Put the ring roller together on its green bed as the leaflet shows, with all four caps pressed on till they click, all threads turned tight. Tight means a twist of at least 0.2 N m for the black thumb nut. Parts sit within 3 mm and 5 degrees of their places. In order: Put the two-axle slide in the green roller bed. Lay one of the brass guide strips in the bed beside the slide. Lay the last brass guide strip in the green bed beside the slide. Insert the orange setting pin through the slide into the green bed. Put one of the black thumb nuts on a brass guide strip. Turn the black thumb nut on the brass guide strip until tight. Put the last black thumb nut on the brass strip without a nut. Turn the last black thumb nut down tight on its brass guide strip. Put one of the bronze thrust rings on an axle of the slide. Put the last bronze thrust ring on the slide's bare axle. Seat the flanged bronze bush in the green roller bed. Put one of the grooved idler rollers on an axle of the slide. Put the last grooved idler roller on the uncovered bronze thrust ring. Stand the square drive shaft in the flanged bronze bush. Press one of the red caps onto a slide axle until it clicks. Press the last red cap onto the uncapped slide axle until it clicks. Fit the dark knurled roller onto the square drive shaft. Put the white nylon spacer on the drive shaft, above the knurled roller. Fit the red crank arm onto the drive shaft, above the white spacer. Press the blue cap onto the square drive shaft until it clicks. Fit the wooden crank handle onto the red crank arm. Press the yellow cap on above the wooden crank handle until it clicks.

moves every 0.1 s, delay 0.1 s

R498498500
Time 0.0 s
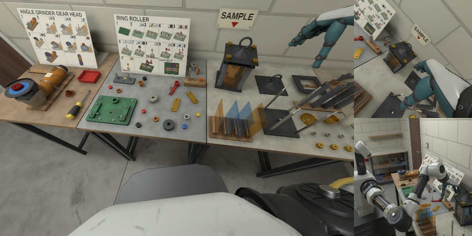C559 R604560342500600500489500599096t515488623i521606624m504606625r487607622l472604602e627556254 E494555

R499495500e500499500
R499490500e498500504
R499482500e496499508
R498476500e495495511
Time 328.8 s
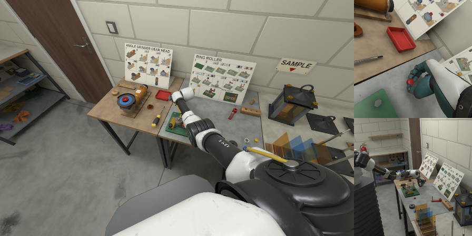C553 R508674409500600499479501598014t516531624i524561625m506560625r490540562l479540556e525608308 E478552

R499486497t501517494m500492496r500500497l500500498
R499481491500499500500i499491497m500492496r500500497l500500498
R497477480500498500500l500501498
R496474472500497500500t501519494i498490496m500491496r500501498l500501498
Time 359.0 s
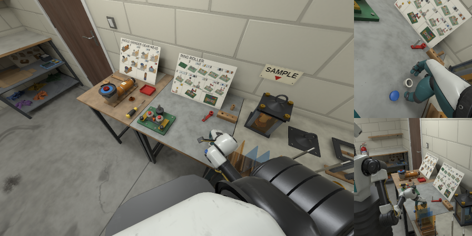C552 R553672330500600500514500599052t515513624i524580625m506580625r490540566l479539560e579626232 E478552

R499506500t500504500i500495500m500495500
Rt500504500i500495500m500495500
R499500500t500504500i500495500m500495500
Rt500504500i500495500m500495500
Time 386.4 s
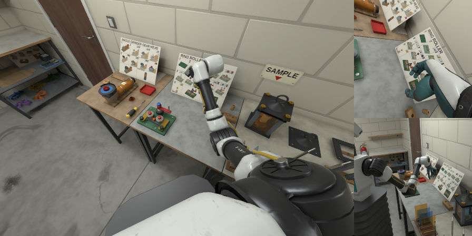C553 R540622393506600499487502599040t515519625i524574625m506574625r490540566l479539559e554615303 E478552

R565507503501523502500
R565511503500522501500
R564515505500518501500
R562518506501514501500
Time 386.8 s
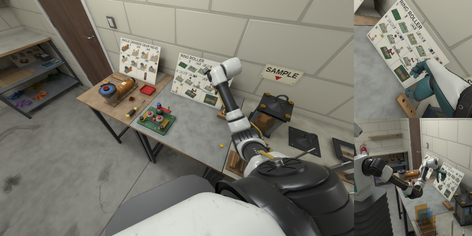C553 R566627395503600498517502599040t515519625i524574625m506574625r490540566l479539559e573611299 E478552

R560523508502508501500
R557529509501504501500
R551537509501503500500
R544545508501503500500
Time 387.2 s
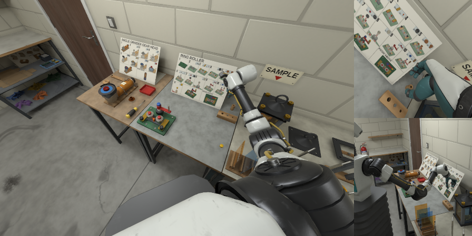C553 R589639399501600498525501597040t515519625i524574625m506574625r490540566l479539559e584606297 E478552

R537552507502504500500
R530552507502504500500
R520543505501503500500
R510528503
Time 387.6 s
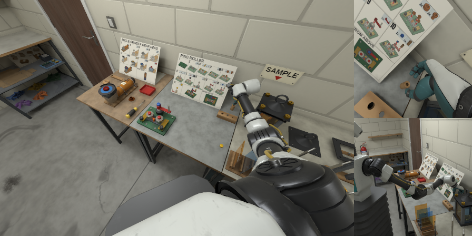C553 R602659402499600499530501595040t515519625i524574625m506574625r490540566l479539559e580607299 E478552

R503513500
R500504499
hold
hold
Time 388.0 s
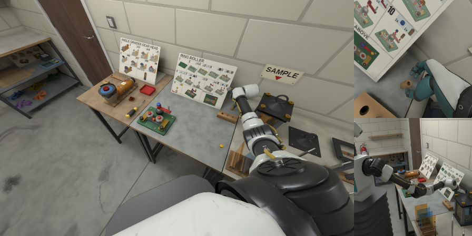C553 R604663403500600500530500595040t515519625i524574625m506574625r490540566l479539559e578607301 E478552

R499498498500501500500
hold
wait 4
R499497498
hold
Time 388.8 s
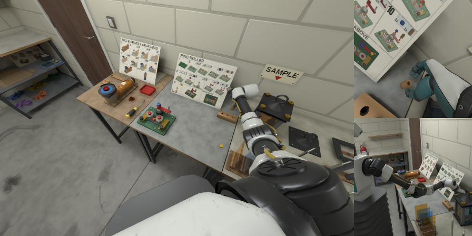C553 R603663402500600500531500595040t515519625i524574625m506574625r490540566l479539559e578607301 E478552

hold
hold
R499508498t500506500i499496500m500495500
R498517497
R498519497t500506500i500496500m500495500
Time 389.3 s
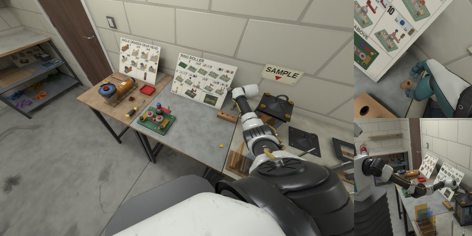C553 R603665402500600500531500595034t515522625i524572625m506571625r490540566l479539559e576607301 E478552

R498513498501499499500t500505500i500496500m500495500
R499505499t500505500i500496500m500495500
Rt500505500i500496500m500495500
Rt499505500i500496500m500495500
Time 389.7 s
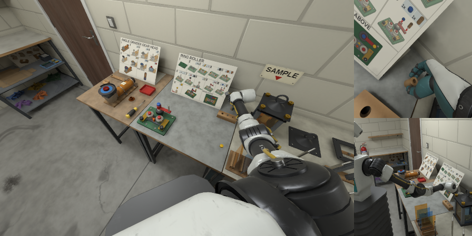C553 R603671402501600500530499595022t516529625i524566625m506565626r490540566l479539559e574608302 E478552

Rt499500499i500496500m500500499
Ri500496500m500500499
Rt500500499i500498500
R499497498t501510498m500496499
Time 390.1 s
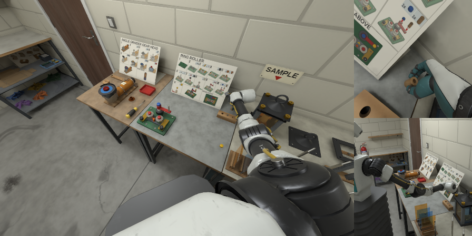C553 R603671402501600500530499595021t515528624i524563625m506565625r490540566l479539559e574608302 E478552

R499494498t502515497i499497499m500493498r500500497l500500497
R498488498t501513497m500494498l501500497
R495481497t501512497i499495498m500492497r500500497
R486470494500498500500i499494498r500500497l501501498
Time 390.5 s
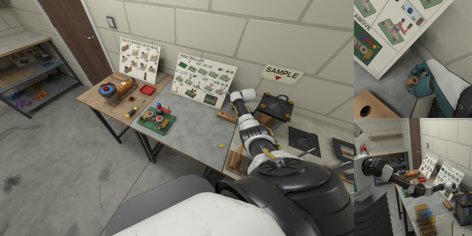C553 R602667402501600500530499595018t516531624i524563625m506564625r490540563l479539557e576608300 E478552

R475461490500496500500l500500498
R466457487500494500500t501513496r500500497l500500498
R461457486500493501500t501515496i499494498m500492497r500500497l500500498
R457457486499493501500t501516495i499493498m499491497l500501498
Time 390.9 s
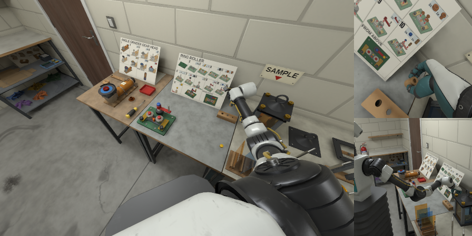C553 R593654399501600501525499597018t516531624i523563625m506564625r490540560l479539554e583610293 E478552

R455455486499493501500t501517495r500501498l500501498
R453455485499492500500m500490496
R451456484499491500500r500501499l500501499
R450457484499491501500
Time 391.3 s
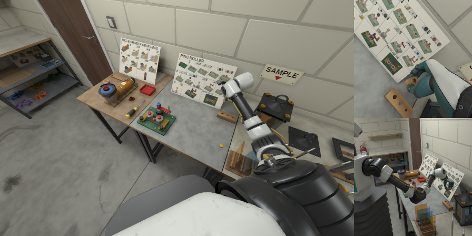C553 R575637393501600501515499599017t516531624i524563625m506564625r490541557l479541552e584610292 E478552

R450457484500490501500r499501499l500501499
R450459485500489500500
R448460485499487500500
R446462486499484500500m499490496r500501499
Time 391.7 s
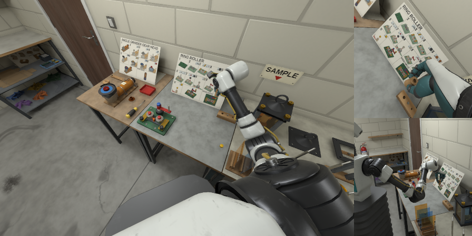C553 R556621387501600501501499600017t516531624i524563625m507564625r490542556l478542551e575613296 E478552

R445466487499480501500
R446475489499475501500
R446483491500469500500
R450494494500465500500
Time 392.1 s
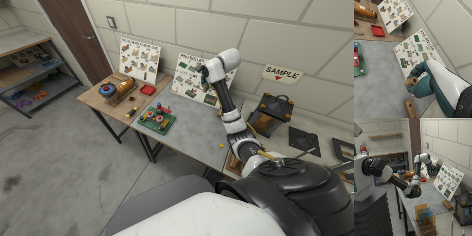C553 R535610382500600500471500596017t516531624i524563625m506564625r490543556l478542551e559614303 E478552

R453503496500463500500
R454512498499462501500
R452518498500463501500
R450527497500467501500
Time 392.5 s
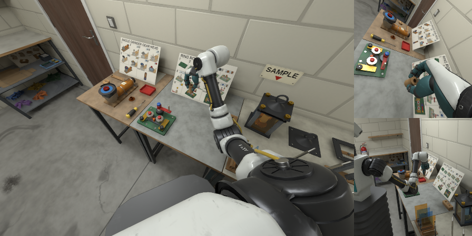C553 R516612381500600500428501569017t516531624i524563625m506564625r490543556l478542551e547613306 E478552

R450534495500472500500
R451539493500477500500
R456537492501483500500
R467528493501489501500
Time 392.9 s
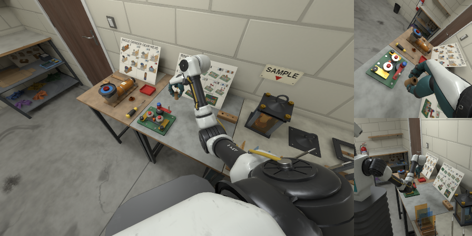C553 R497626379500600500408500538017t516531624i524563625m506564625r490543556l478542551e532615303 E478552

R481517495500494500500
R492507497
hold
Rt500516495
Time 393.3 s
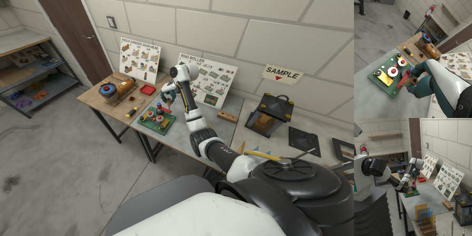C553 R490633378500600500405501531017t516531624i524563625m506564625r490543556l478542551e529615302 E478552

hold
hold
R499499498501500501500
R500500497503500503500
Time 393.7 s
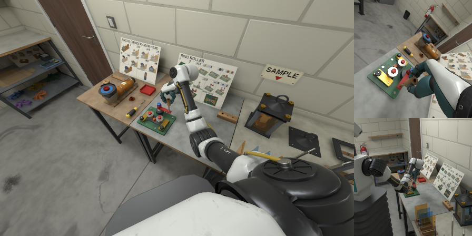C553 R490633378500600500405500531017t515531624i524563625m506564625r490543556l478542551e529615302 E478552

R501501496503500504500
R500503497
R499504498
R499505499
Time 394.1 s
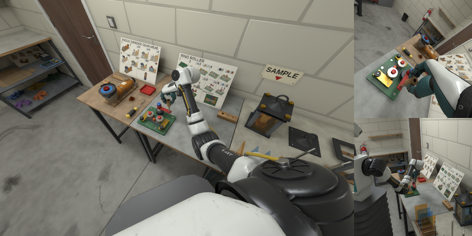C553 R490635377496600503405496531017t515531624i524563625m506564625r490543556l478542551e530617300 E478552

R499505499
R499505499
R500504499
R500504499m500489495
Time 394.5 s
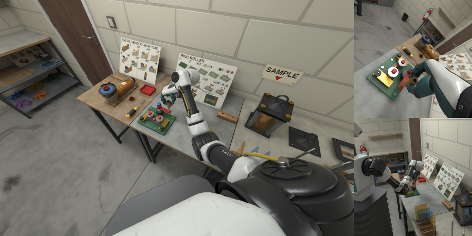C553 R490638377496600502405496531017t515531624i524563625m506564625r490543556l478542551e531618299 E478552

R499504499
R499505498
R499504498
R499504499
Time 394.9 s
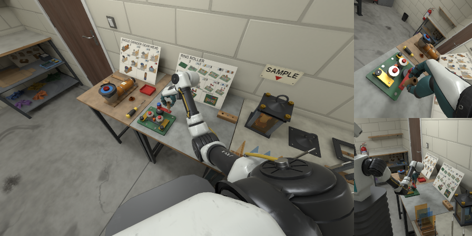C553 R490640377496600502405496531017t515531624i524563625m506564625r490543556l478542551e531619299 E478552

R499504499
R499505499
R499505499
R499505498
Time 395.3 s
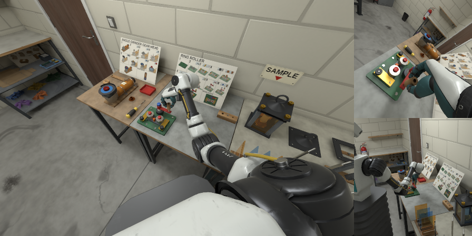C553 R489642378496600502405496531017t515531624i524563625m506564625r490543556l478542551e531619298 E478552

R499505498
R499504499
R500504499
R500504499
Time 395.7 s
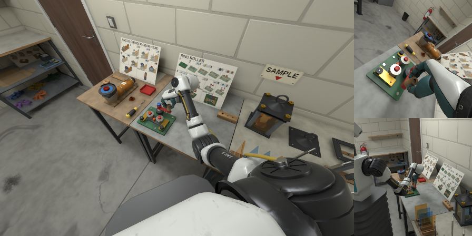C553 R489645378496600502405496531017t515531624i524563625m506564625r490543556l478542551e531620297 E478552

R499505499
R499505499
R499504498
hold
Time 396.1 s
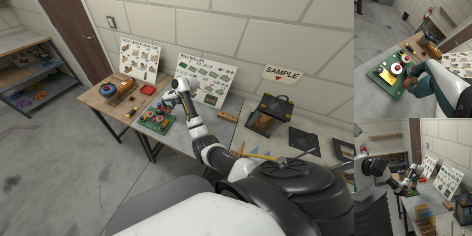C553 R489648377496600502405496531017t515531624i524563625m506564625r490543556l478542551e531620297 E478552

hold
hold
Rt500511497i499495499m500492497
R499497499t500503499i500499499m500498499
Rt500499500i500501500m500501500
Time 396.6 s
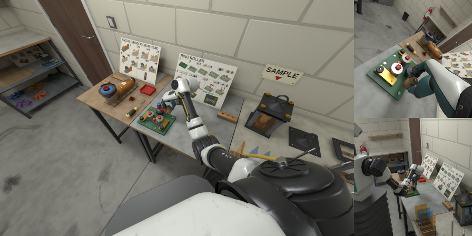C553 R489648377496600502405496531018t515530625i524563625m506564625r490543556l478542551e531620297 E478552

R500495499t500497500i500504500m500503500
R500490499t500495500i500506500m500505500r500500501
R500483499t500493500i500507500m500507500r500497503l500499501
R502472498501499500500t500496500i500504500m500504500r500498506l501498505
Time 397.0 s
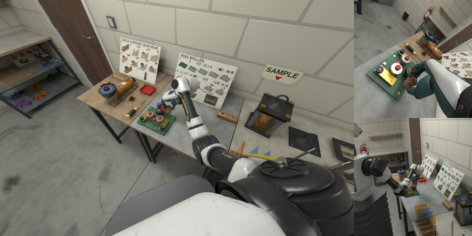C553 R489645378496600503405496531030t515525625i524569625m506570625r490542557l478541551e531619297 E478552

R507464496501496499500m500501500r500499504l500499504
R525464490500488499500r500500503l500499502
R543471484500479499500r500500502l500499504
R557481479500474499500r500500502l501499504
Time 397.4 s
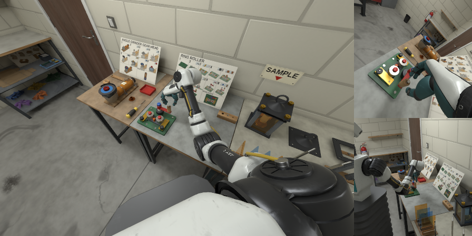C553 R499632375497600503401497516033t515523625i524570625m506571625r490540562l478539556e541617302 E478552

R559489475499473499500r500500502
R558498471499474499500r500500502
R555506468499476499500r500500502l500500501
R551515464499478499500r500500502
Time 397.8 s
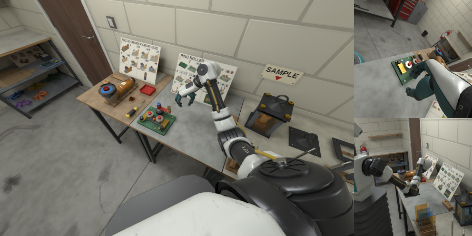C553 R519630366498600503401498485033t515523625i524570625m506571625r490540564l479539559e565613301 E478552

R548520461499480499500
R545524460499480500500
R544526459499478500500
R542528458499475499500
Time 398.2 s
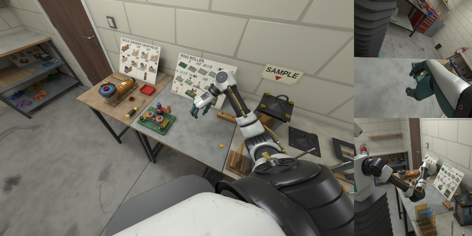C553 R538639351498600502409499458033t515523625i524570625m506571625r490540566l478539560e588609290 E478552

R540529459499473499500
R539533462499475499500
R538537467499479499500
R538543473499485499500
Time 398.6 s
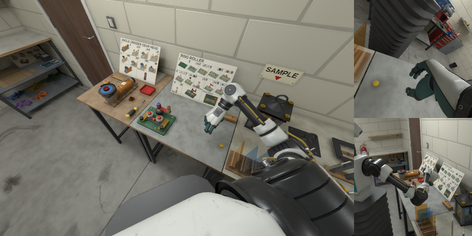C553 R554652336499600501429500429033t515523625i524570625m506571625r490540566l478539560e599604281 E478552

R535544480499490499500
R527537487
R517525492500498499500
R508512497
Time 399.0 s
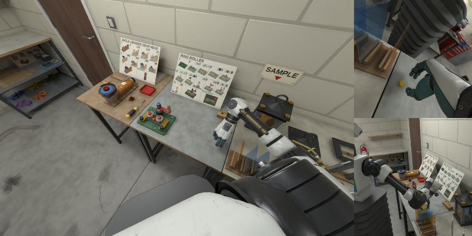C553 R567668329499600500438499421033t515523625i524570625m506571625r490540566l478539560e600606276 E478552

hold
hold
hold
hold
